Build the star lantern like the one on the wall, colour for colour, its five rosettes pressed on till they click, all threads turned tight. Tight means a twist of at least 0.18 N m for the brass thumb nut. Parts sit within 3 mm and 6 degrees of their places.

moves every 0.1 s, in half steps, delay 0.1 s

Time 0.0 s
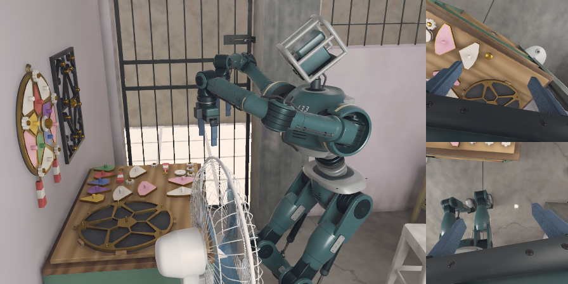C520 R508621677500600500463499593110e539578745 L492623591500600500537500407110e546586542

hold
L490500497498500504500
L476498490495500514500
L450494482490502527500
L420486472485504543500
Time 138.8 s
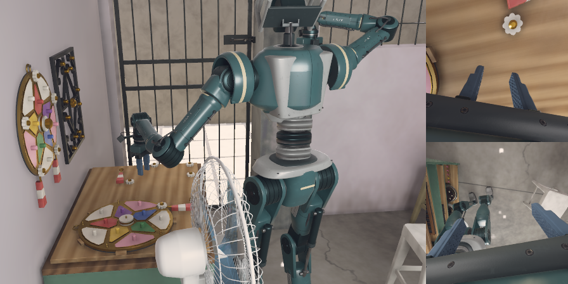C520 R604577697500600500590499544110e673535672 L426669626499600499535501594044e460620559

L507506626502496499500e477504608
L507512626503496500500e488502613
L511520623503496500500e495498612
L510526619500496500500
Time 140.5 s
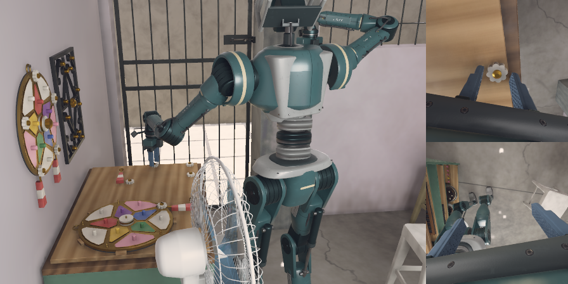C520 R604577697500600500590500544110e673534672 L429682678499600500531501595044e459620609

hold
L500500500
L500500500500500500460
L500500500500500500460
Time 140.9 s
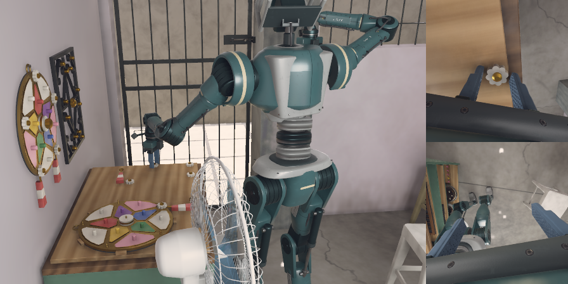C520 R604577697500600500590500544110e673534672 L429684678499600500531501595044e459620609

L500500500500500500461
hold
hold
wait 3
L497488485500494500500
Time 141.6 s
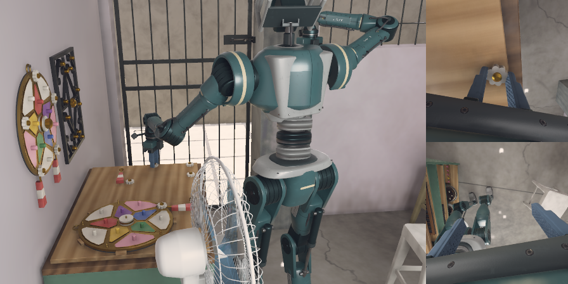C520 R604577697500600500590500544110e673534672 L429684678499600500531501595030e459620609

L491474464500484500500
L482460431500468500500
L477452403499452498500e485508407
L474454386500444497500e489506397
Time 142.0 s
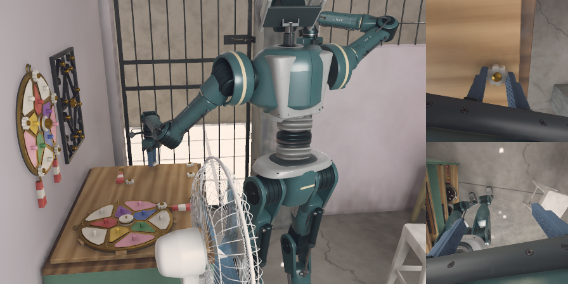C520 R604577697500600500590500544110e673534672 L427679670498600500519501598030e457621601

L472464377499440498500e485492387
L471480375499440498500e485478385
L472494377499440498500
L471500375499438498500
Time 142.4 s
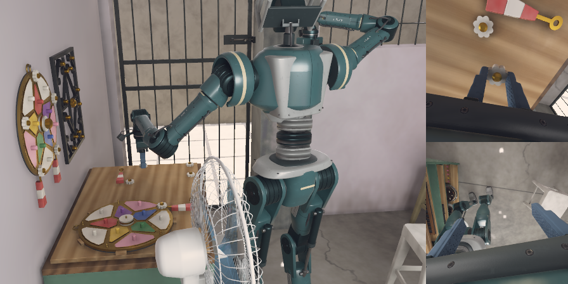C520 R604577697500600500590500544110e673535672 L422671647499600500481500598030e454620576

L471502375499438498500
L471500375498440501500e532490415
L472502377498440501500e539496427
L472508377499440498500e544500438
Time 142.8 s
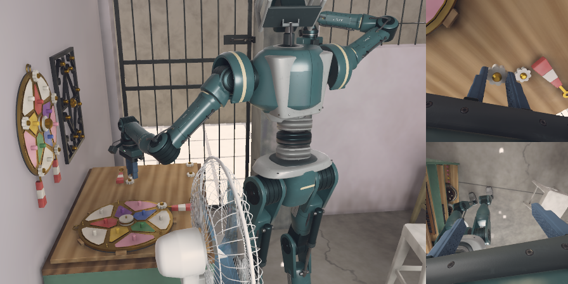C520 R604577697500600500590500544110e673534672 L416671621500600500439500579030e458617556

L473514381499442498500
L476520396498450501500
L482524417498460501500
L489522451498476501500
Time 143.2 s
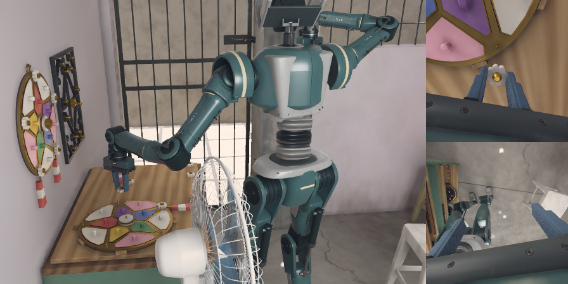C520 R604577697500600500590500544110e673534672 L409673592500600500409500542030e468617544

L494516482500490500500
L499508496
hold
hold
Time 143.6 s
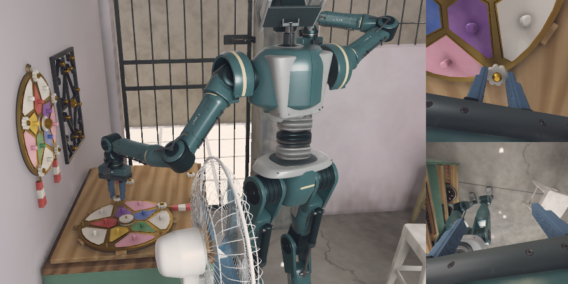C520 R604577697500600500590500544110e673534672 L408676586500600500405500532030e470618543

hold
L498502501
L498504501498500501500
L500508500
L500508500
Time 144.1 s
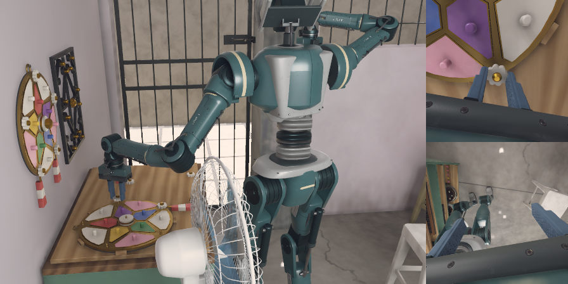C520 R604577697500600500590499544110e673534672 L408677586499600499405500532030e470618543

L500508500
L500508500
L500506500
hold
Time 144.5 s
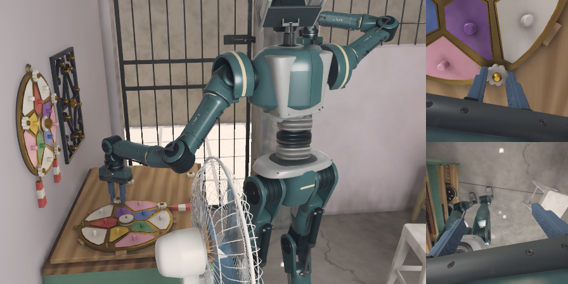C520 R604577697500600500590499544110e673534672 L408679586499600499405499532030e470618543

hold
L500504500
L500510500
L500512500
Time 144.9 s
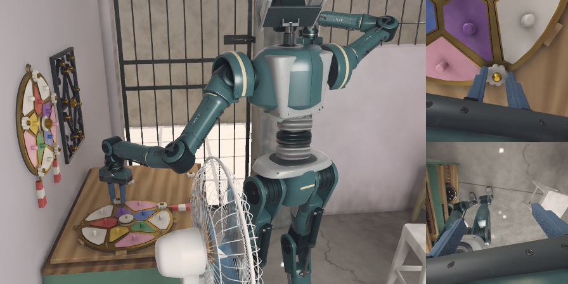C520 R604577697500600500590500544110e673534672 L408679586499600499405499532030e470618543

L500516500
hold
hold
L500506500
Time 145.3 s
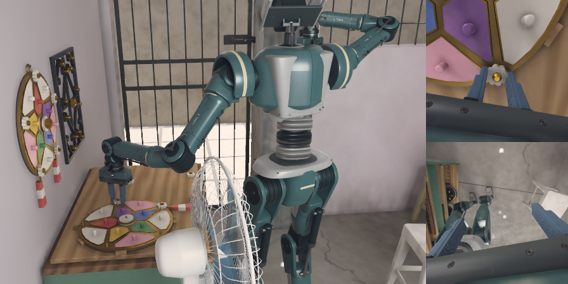C520 R604577697500600500590500544110e673534672 L408680586499600499405500532030e470618544

L500498500
L500496500
hold
hold
L500498500500500500512
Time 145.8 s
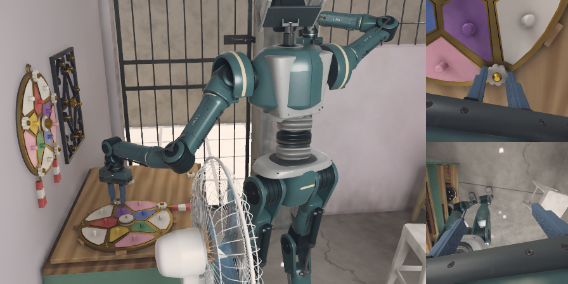C520 R603577697500600500590499544110e673534672 L408680586499600499405500532030e470618543

L500500500
hold
hold
hold
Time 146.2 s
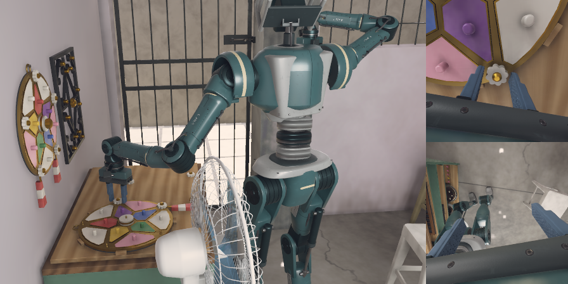C520 R604577697500600500590499544110e673534672 L408679586499600499405500532042e470618543

L500492500
L501480502
L500470503500502500500
L500468510500506500500
L501476536500516500500
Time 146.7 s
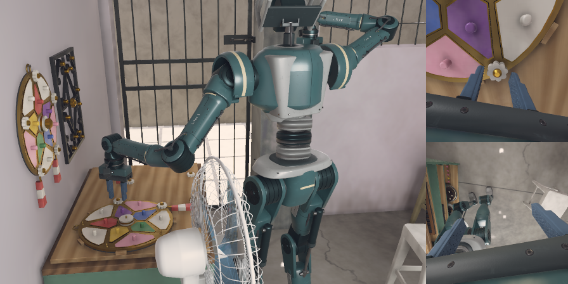C520 R604577697500600500590499544110e673534672 L408676586499600499405499532042e469617543

L503488565500530500500
L501496590500544500500
L503500609500552500500e454500556
L503502616502556499500e455504570
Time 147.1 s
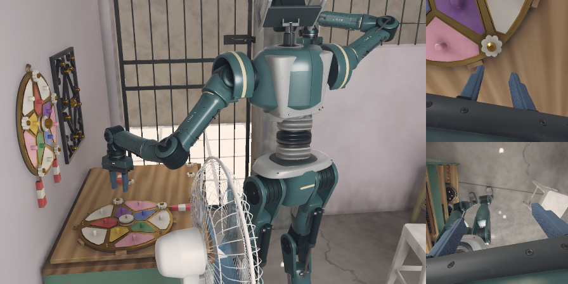C520 R604577697500600500590499544110e673534672 L408672599499600499414500552042e463616547

L503506616502556499500e459504577
L504514611500554500500e467506581
L503518602501550502500e479508580
L503516575503536500500
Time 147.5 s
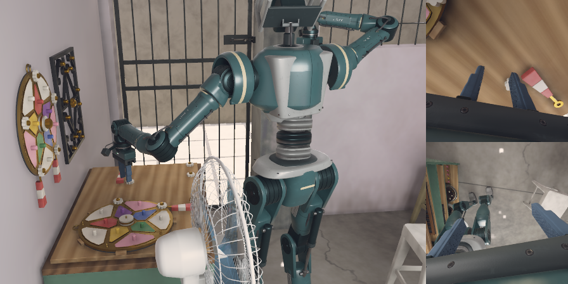C520 R604577697500600500590499544110e673534672 L409674623499600499443501582042e454616564

L501512546502522499500
L503506520500510500500
hold
hold
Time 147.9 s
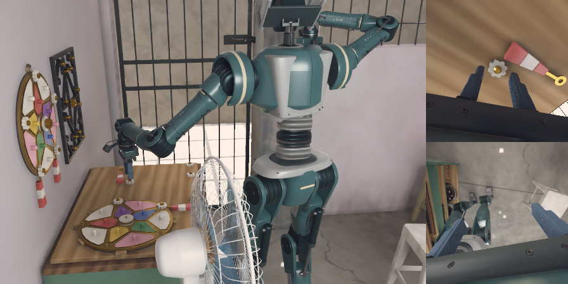C520 R604577697500600500590499544110e673534672 L409677635499600499460501591042e453617574

hold
L498514501
L498526501
L500530500
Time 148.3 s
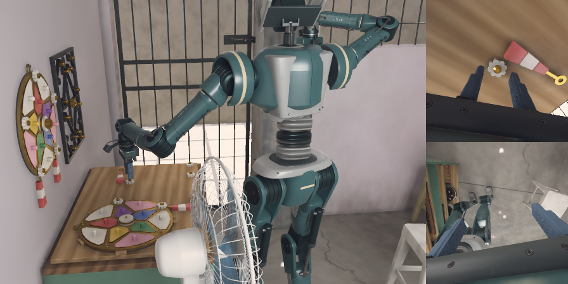C520 R604577697500600500590500544110e673534672 L409678635499600499459500591042e453618574

L499526498
L499520498
L500512500
hold
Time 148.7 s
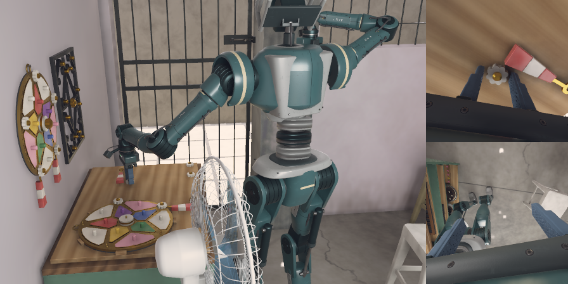C520 R604577697500600500590500544110e673534672 L409683635499600499459500591042e454619575

hold
L500500500500500500460
L500500500500500500460
L500500500500500500461
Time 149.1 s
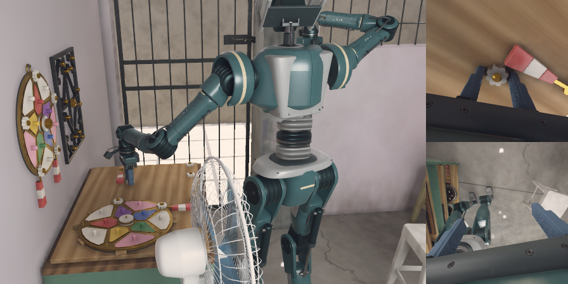C520 R604577697500600500590500544110e673534672 L409684635499600499459500591039e454619575

hold
hold
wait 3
L500488500
L499472496
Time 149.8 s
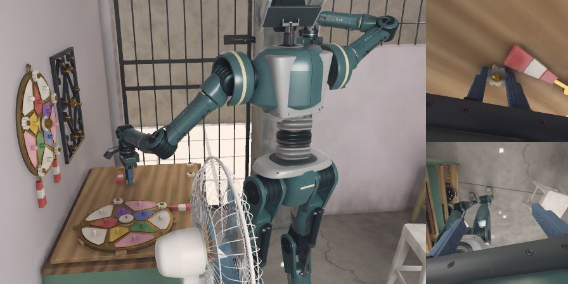C520 R604577697500600500590499544110e673534672 L409684635499600499459500591030e454619575

L495458484500494500500
L491452467500482500500
L482454439502466499500
L474464410499452498500e507486435
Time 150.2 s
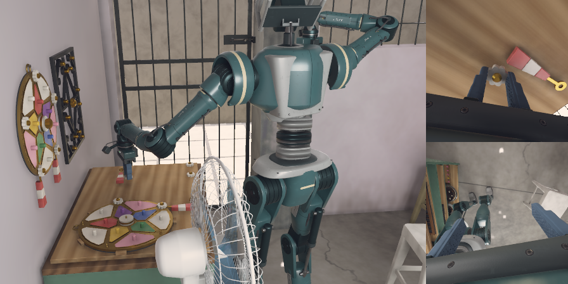C520 R604577697500600500590500544110e673534672 L408677633498600499456500590030e452617571

L471480392499442498500e516490434
L469494386500438500500e524494438
L468498385500438500500
L468502385498438501500
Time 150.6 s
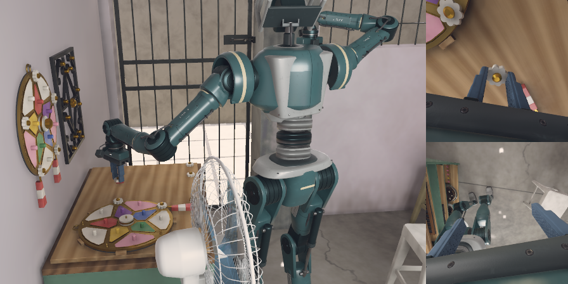C520 R604577697500600500590500544110e673534672 L402671610499600500422499563030e456614556

L468502385498438501500
L468502385499438498500
L470500384499438498500
L470502384498438501500
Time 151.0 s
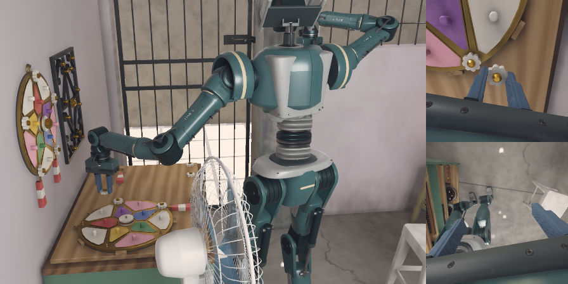C520 R604577697500600500590500544110e673534672 L396671588499600500404499527030e461613547

L468508385498438501500
L470514391498440501500
L475518407498448501500e495498504
L480522425498460501500
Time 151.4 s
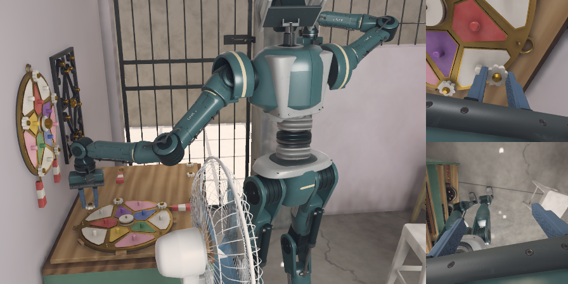C520 R604577697500600500590500544110e673534672 L388672560499600500403499474030e462612544

L488520457498476501500
L493514483
L496506498500498500500
L498502501
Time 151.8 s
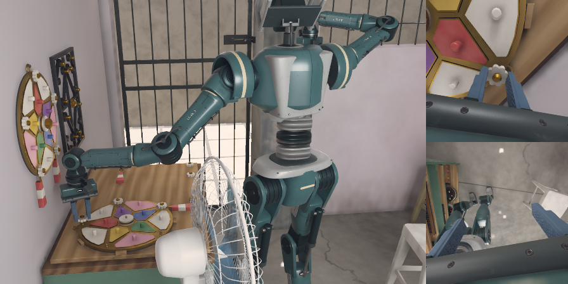C520 R604577697500600500590500544110e673534672 L386676549499600499411499455030e461611545

hold
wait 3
L500502500
L500506500
L500508500
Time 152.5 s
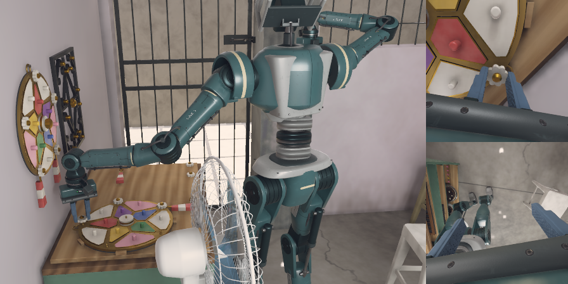C520 R604577697500600500590500544110e673534672 L385676549499600499411499455030e461611546

L500510500
L500510500
L500510500
hold
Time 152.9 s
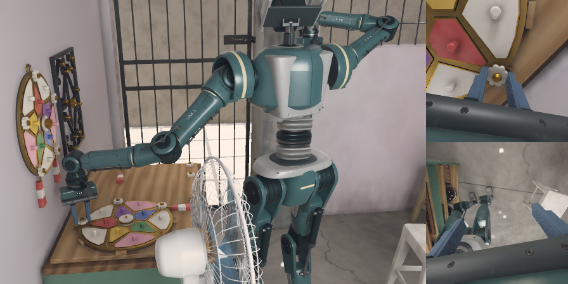C520 R604577697500600500590500544110e673534672 L386678549499600499411499455030e460612546

hold
hold
hold
L500506500
L500510500
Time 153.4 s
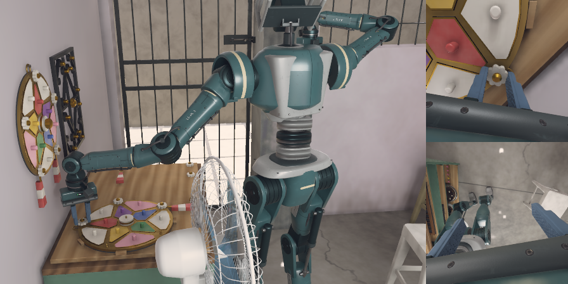C520 R604577697500600500590499544110e673534672 L386679549499600499411499455030e460612546

L500512500
L498514501500500500500
hold
hold
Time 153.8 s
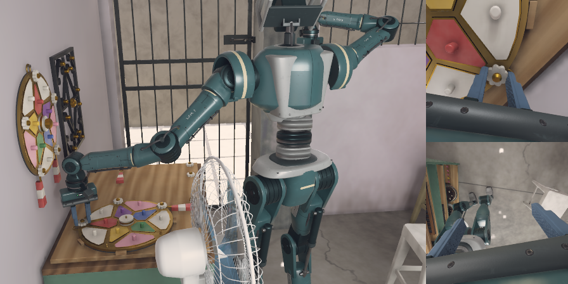C520 R604577697500600500590500544110e673534672 L386679549500600499411499455030e460611547

hold
L498506501
L498498501
hold
L498496501
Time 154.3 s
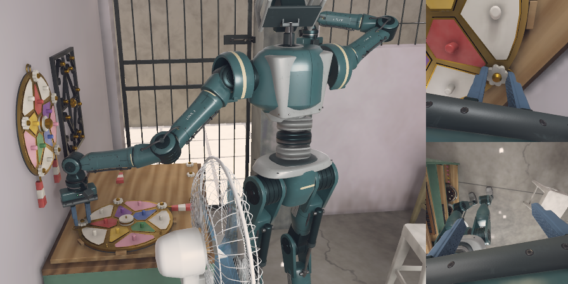C520 R603577697500600500590499544110e673534672 L386679549500600499411499455030e460612547

hold
hold
L498498501500500500512
L498500501
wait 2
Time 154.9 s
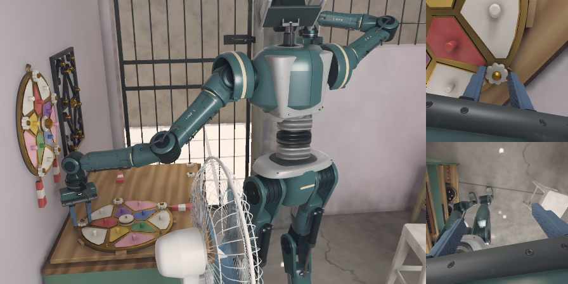C520 R604577697500600500590499544110e673534672 L385679549500600499411499455042e460611547

hold
hold
hold
L500490500
L501478502500502500500
